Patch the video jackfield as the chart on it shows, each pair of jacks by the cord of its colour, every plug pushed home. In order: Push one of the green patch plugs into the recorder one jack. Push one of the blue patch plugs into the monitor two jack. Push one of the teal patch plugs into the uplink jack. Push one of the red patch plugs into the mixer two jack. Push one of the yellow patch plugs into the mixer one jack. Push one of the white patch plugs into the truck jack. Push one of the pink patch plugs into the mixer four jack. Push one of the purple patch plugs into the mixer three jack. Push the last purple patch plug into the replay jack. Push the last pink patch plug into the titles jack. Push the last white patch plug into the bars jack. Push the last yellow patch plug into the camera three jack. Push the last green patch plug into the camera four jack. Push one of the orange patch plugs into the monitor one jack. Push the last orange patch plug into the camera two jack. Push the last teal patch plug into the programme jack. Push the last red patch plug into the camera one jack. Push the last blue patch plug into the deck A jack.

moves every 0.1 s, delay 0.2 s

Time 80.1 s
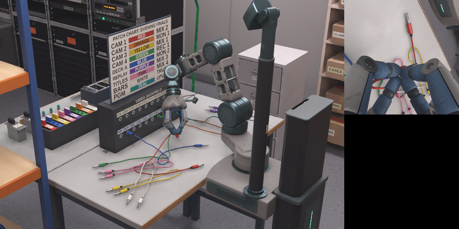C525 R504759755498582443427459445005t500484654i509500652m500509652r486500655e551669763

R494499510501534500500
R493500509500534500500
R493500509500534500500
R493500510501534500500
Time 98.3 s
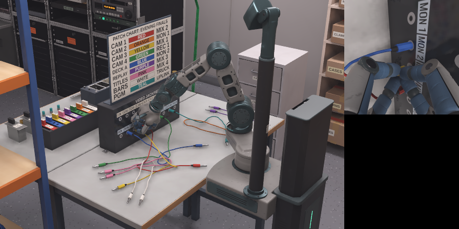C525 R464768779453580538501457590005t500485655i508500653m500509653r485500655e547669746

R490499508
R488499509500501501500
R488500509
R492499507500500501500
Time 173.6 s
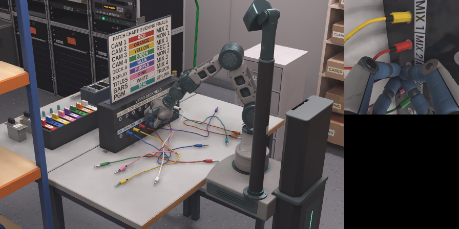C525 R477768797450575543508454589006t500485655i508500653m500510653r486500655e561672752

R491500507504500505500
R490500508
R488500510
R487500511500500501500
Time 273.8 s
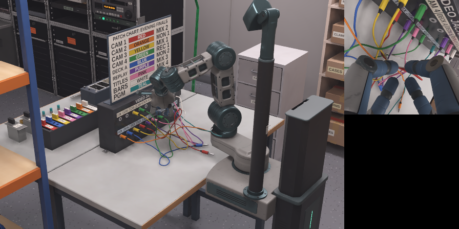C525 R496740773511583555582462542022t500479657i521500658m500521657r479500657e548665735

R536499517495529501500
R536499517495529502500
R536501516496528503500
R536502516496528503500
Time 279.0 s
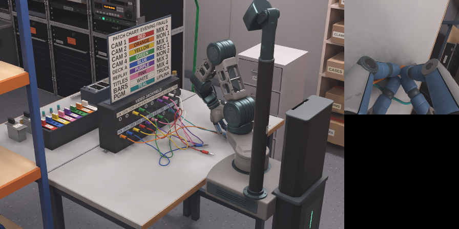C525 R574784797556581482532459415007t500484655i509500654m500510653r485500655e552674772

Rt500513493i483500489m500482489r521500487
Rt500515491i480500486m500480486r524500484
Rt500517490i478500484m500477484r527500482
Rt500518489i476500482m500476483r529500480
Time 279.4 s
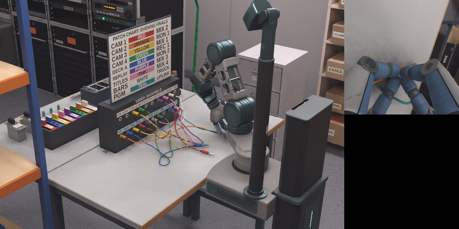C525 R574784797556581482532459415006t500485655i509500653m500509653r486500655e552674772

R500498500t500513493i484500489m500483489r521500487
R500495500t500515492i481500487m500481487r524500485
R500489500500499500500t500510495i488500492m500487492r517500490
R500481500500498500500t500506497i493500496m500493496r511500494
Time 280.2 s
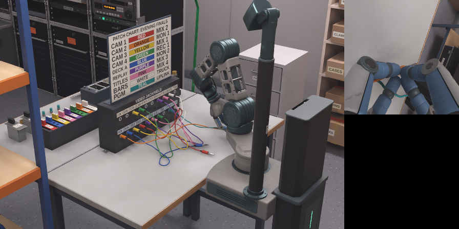C525 R572773797556581487539460417007t500484655i509500653m500510653r485500655e556669763

R475461489499480499500t500514492i481500488m500481488r523500486
R473462488499479499500t500517490i479500485m500478485r526500483
R471464488500478499500t500519489i476500483m500476483r529500480
R470468487500477499500
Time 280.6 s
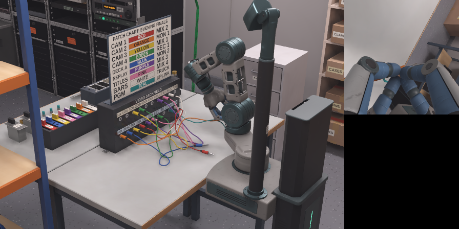C525 R563756793558582503561460432006t500485655i508500653m500509653r486500655e561666750

R469472486499477499500
R468476486499476499500
R467481485499475499500
R466485485500474499500
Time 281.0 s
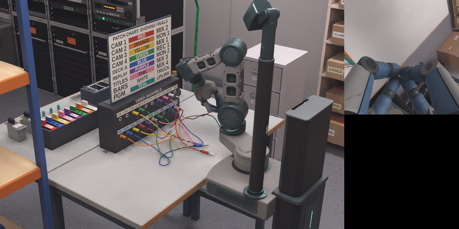C525 R550744788553582523581460456005t500485655i508500653m500509653r486500655e562665743

R465488486500473500500
R466491486499473500500
R467494486499474500500
R466496485500474500500
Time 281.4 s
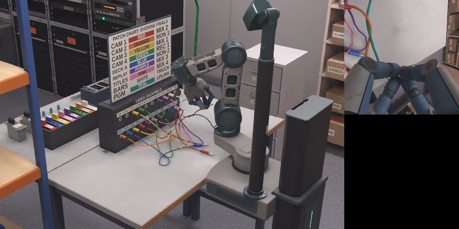C525 R533738782538582543591460495005t500485655i508500653m500509653r486500655e562665739

R465498485500473500500
R466499486499473500500t500516491i480500486m500479486r526500483
R467500487499473500500t500517489i478500484m500478484r527500481
R466500486499473500500t500518489i477500483m500476483r529500480
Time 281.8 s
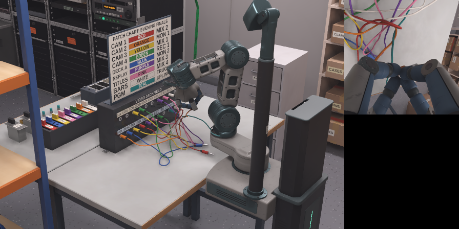C525 R520737777522582553588460526006t500485655i508500653m500509653r486500655e563665738

R466500486499473500500
R466500486499473501500
R467500487499473501500
R467500487499473501500
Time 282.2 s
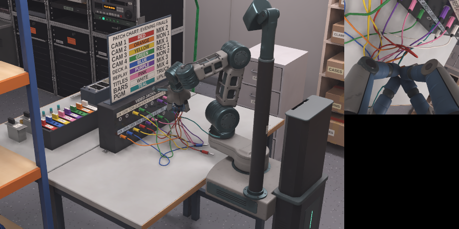C525 R505738771500582557570459559006t500485655i508500653m500509653r486500655e564666740

R466501487499473500500
R466501487499473500500
R466501487499473500500
R466502488499473501500
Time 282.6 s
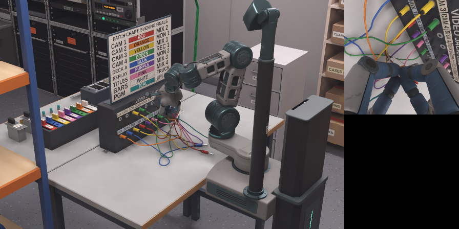C525 R490738765479583552542459581006t500484655i508500653m500509653r486500655e566666741

R465504491499475501500
R464507495499477501500
R466510502499483500500
R472513510499491501500
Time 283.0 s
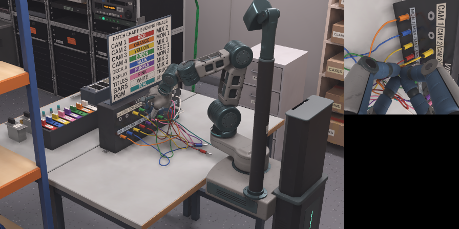C525 R475740761462583541509460591006t500484655i508500653m500509653r486500655e565665740

R479513513499496501500
R486510511
R493506508
R497503504t500517491i480500486m500479486r525500483
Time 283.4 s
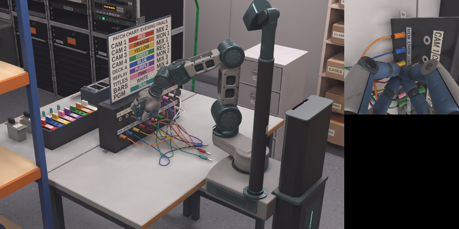C525 R465746765459584536501461592006t500484655i508500653m500509653r486500655e557665739

Rt500511494i487500492m500487492r517500489
Rt500507497i494500496m500493496r511500494
hold
hold
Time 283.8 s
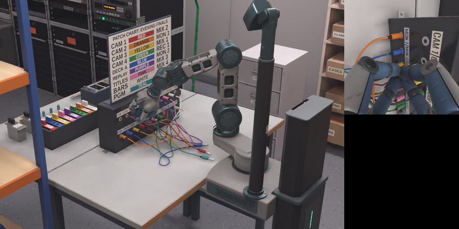C525 R464746765459583536501461592006t500484655i509500653m500510654r486500655e556665739

hold
hold
hold
R498499501499503500500
R496499502498506500500
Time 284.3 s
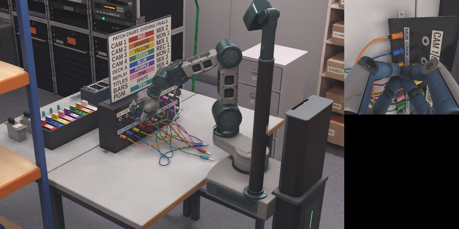C525 R464746766459583536501461592007t500484656i510500654m500510654r486500655e556665739

R494500503499505499500
R493500504
R495500505
R495499504
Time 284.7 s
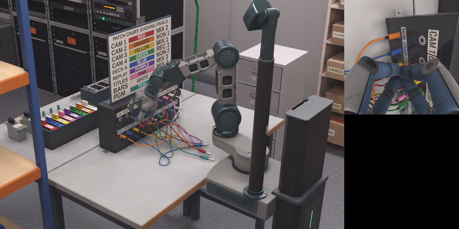C525 R462746767462584537506462592007t500484656i510500654m500510654r486500655e552665738

R496499503
R496500503
R497500503
R498500502500500501500
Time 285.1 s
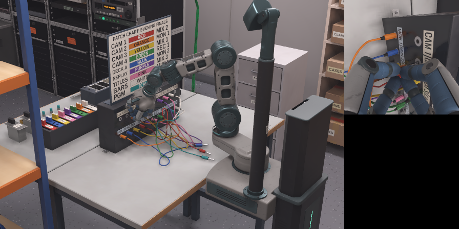C525 R460746769462584537506462592007t500484656i510500654m500510654r486500655e551665738

hold
R499500500
hold
hold
hold
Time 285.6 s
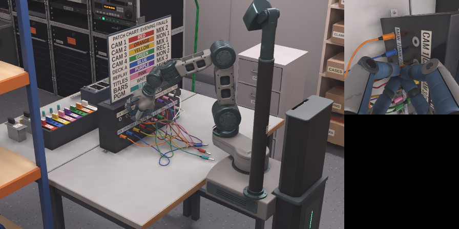C525 R460746769461584537507462592007t500484656i510500654m500510654r486500655e550665738

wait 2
R498499501
R497499502
R496500503501500502500
R496500503503499504500
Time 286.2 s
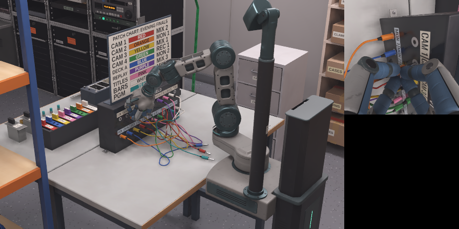C525 R459746770461584538507462592007t500484656i510500654m500510654r486500655e550665738

R497500502504499505500
R496500503505499506500t500509495i489500493m500489493r515500491
R495501503506499508500t500512494i486500491m500485491r518500489
R495500504507498509500t500514493i483500489m500482489r521500487
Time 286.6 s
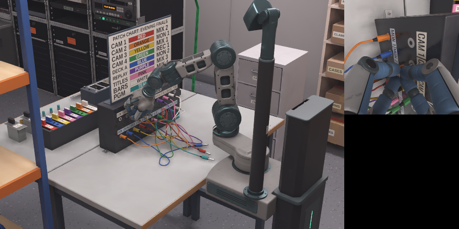C525 R458746770454579542508457590007t500484656i509500653m500510653r485500656e551665738

R494500505506499508500t500516491i480500487m500480487r525500484
R493501505505499507500t500518489i477500484m500477484r528500481
R493501504504500505500t500519489i476500483m500476483r529500480
R493501506
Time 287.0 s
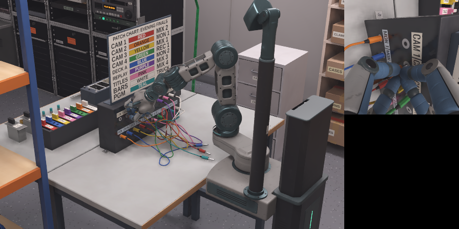C525 R457746771447571546511452587006t500484655i508500653m500509653r486500655e552665738

R491501507500500501500i477500483
R490501508500500500500e494502505
R490501509501500501500
R491501508502500503500
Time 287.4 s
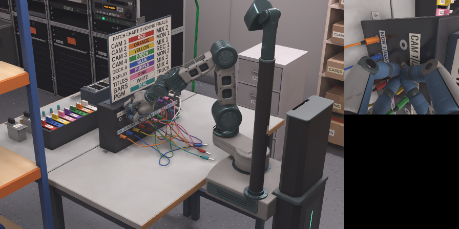C525 R456746772447571546511451587006t500484655i508500653m500509653r485500655e550665738

R492501507
hold
hold
hold
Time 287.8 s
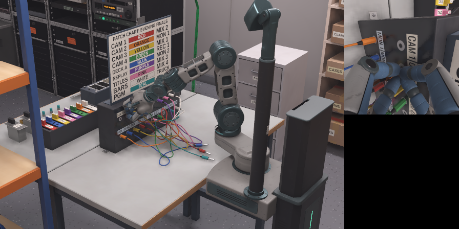C525 R455746773446570547511450586006t500484655i508500653m500509653r486500655e550665739

R493502505502501503500
R493502506504501505500
R493502506505500506500
R494502505504500506500
R494502505504500506500
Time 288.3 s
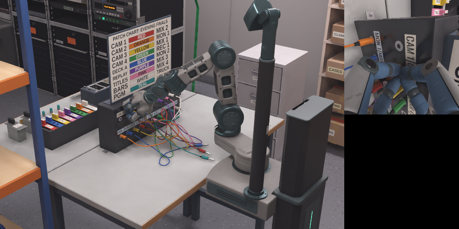C525 R454746773442565550514447584006t500484656i508500653m500509653r486500655e549665738

R494502505504500505500
R494502505503500504500
hold
hold
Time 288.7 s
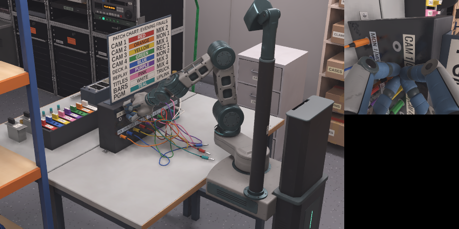C525 R454746773440560552516445582006t500484656i508500653m500509653r486500655e548666738

R497500502
R500499499t500514492i484500489m500483489r522500486
R504496495t500503498i499500499m500499499r507500496
R509491492t500495502i512500504m500511504r494500502
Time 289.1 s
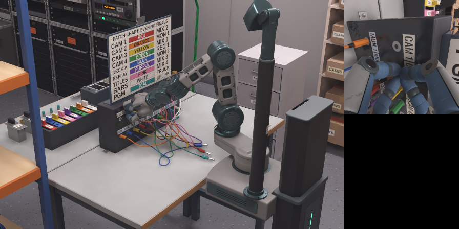C525 R454746773439560552516445582006t500484656i508500653m500509653r486500655e549666738

R517486485t500493502i514500504m500513504r491500502
R523484482
R530481478t500496501r494500502
R534477475e531500519
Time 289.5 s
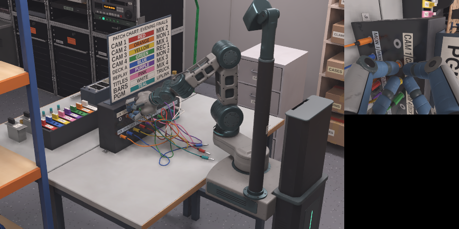C525 R461740767438559552517445582024t500478657i521500657m500521657r478500657e557665739

R529469480498500496500e529500521
R520465490495499492500
R511474497493497489500
R505487500492496488500
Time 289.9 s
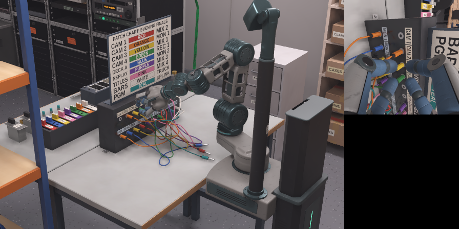C525 R472728760441563550513447584026t500477658i523500657m500522657r477500658e570665746

R504495503493497490500
R503498503495498493500
R501499501497499496500
hold
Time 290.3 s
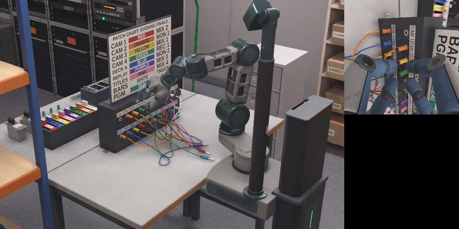C525 R474725760449576540501454589026t500477658i523500657m500523657r477500658e573665746

hold
R497503502502500502500
R493507504503500504500
R489511506505500505500
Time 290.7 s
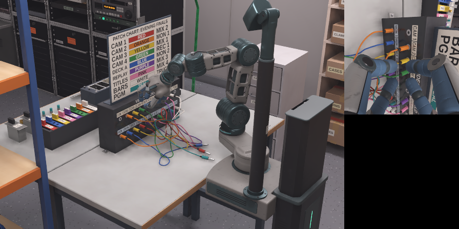C525 R473726761448575541502453588026t500477658i523500657m500523657r477500658e573665746

R486515509506500507500
R481519511508500510500
R479522513509500512500
R480522511508499511500
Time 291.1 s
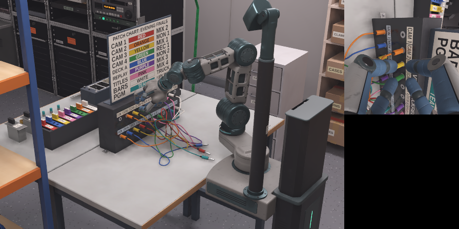C525 R467731764442567546507447585026t500477658i523500657m500523657r477500658e568665744

R484520509506499508500
R490516506504500505500
R494513504
R495512504
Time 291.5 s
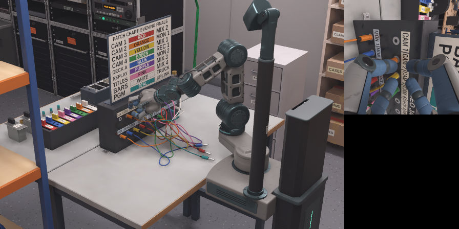C525 R460740769434554552513441579026t500477658i523500657m500523657r477500658e558665740

R494512505
R494511505
R496509504
R497506502
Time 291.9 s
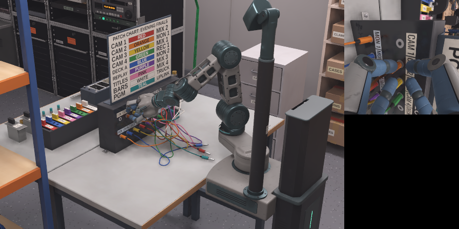C525 R457745770434554552514440579026t500477658i523500657m500523657r477500658e553666739

R498504502
R499502501
hold
hold
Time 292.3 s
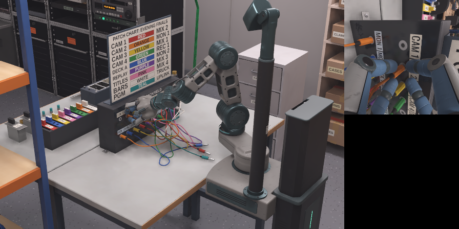C525 R457747771434554552514441579026t500477658i523500657m500523657r477500658e551666739

Rt500505500i496500500m500495500r506500500
hold
Rt500505500i496500500m500495500r501500499
Rt500499499i496500500m500495500r500500499
Ri496500500
Rt500510495i489500494m500489494r516500493
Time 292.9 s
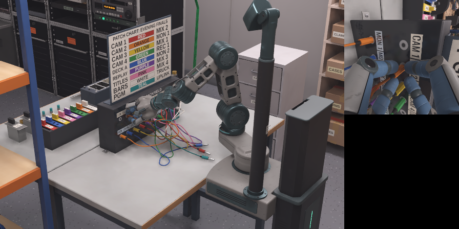C525 R457747771434554552513441579019t500479658i519500657m500517657r478500658e551666739

Rt500519491i479500487m500479486r528500486
Rt500520491i479500486m500478485r529500484
Rt500514494i490500494m500489493r521500489
Rr521500489
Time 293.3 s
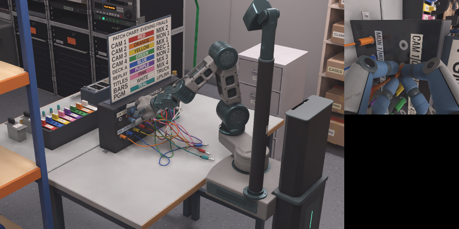C525 R457747771434554552513441579008t500482657i510500653m500509653r481500657e551666739

Ri490500495
Rt500516492i487500492m500487492r525500486
Rt500518490i484500489m500484489r528500483
Rt500520489i481500487m500481487r531500481
Rt500522487i478500484m500478484r534500477
Rt500523487i477500484m500477484r535500477
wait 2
R498499502
R496499503
R495499504
R494499505
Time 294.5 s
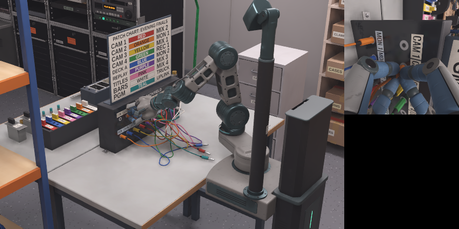C525 R457747771434555552513441579006t500482657i510500653m500508653r482500657e551666739

R493499506
R492499506
R492499507
R491499507
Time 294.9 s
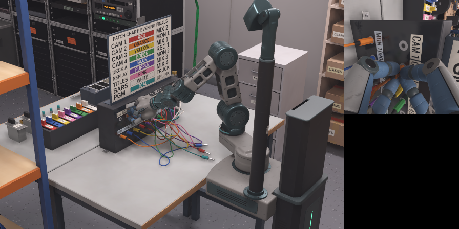C525 R456747772434555552513441579006t500482657i510500653m500508653r482500657e550666739

R490499508
R488499509
R498502502500500500500
R498500501500500501500
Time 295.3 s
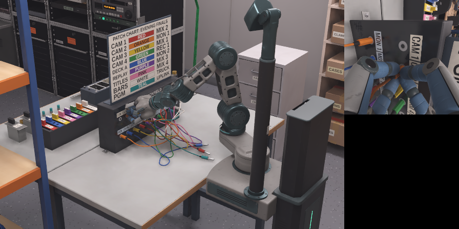C525 R456747772435556551512441580006t500482656i510500653m500508653r482500657e550666739

hold
hold
R497500503
hold
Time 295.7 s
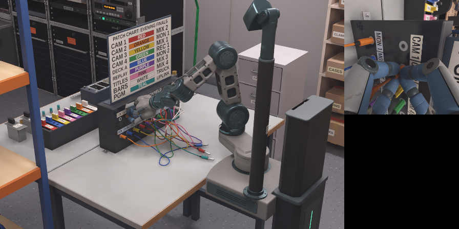C525 R456747772435556551512441580006t500482656i510500653m500508653r482500657e551666739

R499500501500500500500
hold
hold
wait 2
R500500500
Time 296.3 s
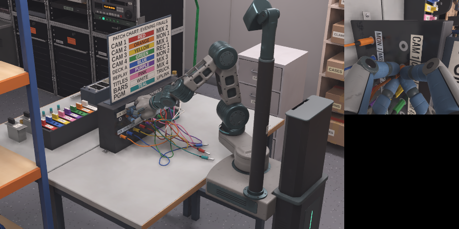C525 R456747772435556551512441580006t500482656i510500653m500508653r482500657e551666739

Ri478500484m500478484
Ri479500484m500479484
hold
R499500501t500515492i487500490m500487490r524500486
R498499501501500501500t500504498i499500498m500499498r506500497
R498499502501500502500t500498500i505500500m500504500r498500500
Rt500497500i506500501m500506501r497500500
hold
Ri502500500m500502500
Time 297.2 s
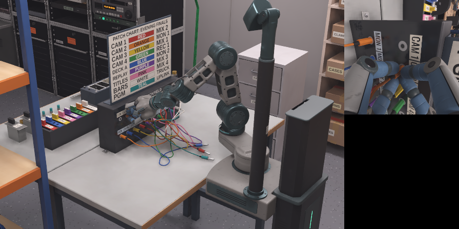C525 R456746772434554552513441579012t500480657i513500652m500511653r479500658e551666739

R501499499
R505495496i499500500m500499500
R510491492
R517487486i498500500m500499500
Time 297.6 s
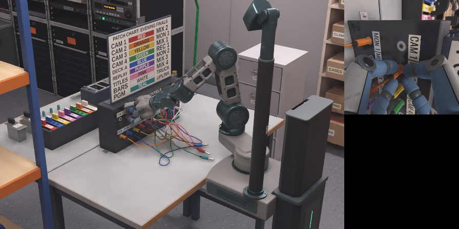C525 R456746772434554552513441579016t500478657i516500653m500514653r477500658e552666739

R524485482500499500500t500499500i510500504m500509504r502500499
R532484477500497499500t500503499i504500502m500504502r507500497
R537486477499492498500t500499500i508500503m500507503r502500499e549500515
R535491482498483496500t500504499i495500499m500496499r508500497e563500520
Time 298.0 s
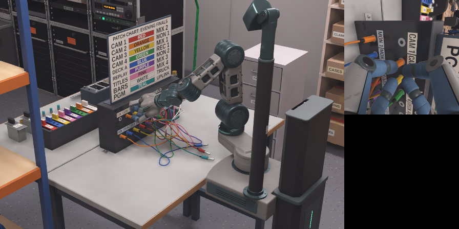C525 R466740764433554550511441580020t500478657i520500655m500518655r479500657e563665742

R535497489497474493500t500508497i487500495m500488495r513500494e574502518
R527501494497468492500t500512494i482500491m500482491r518500491
R521503497498467493500t500497502i505500503m500505503r494500503
R520502499499466493500t500493504i509500505
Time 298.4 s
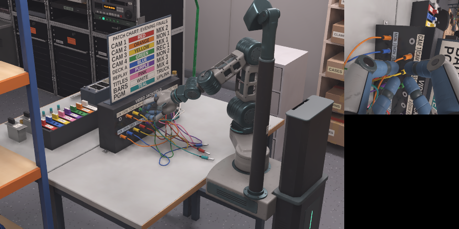C525 R479738758425562525480443580006t500486654i512500652m500511653r490500653e590666749

R519500499499466493500t500493504
R518500501500466493500m500505502
R518500501501466493500
R518501501502466493500
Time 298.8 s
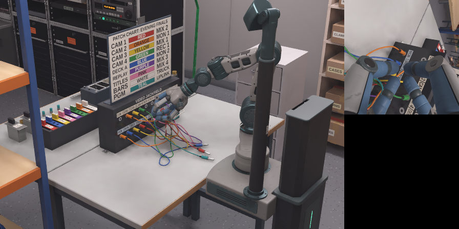C525 R486739756427568494445447564020t500480657i520500657m500519657r481500657e595665743

R518501501503466493500
R518501501504466493500
R518501500505466493500
R517501499505466494500
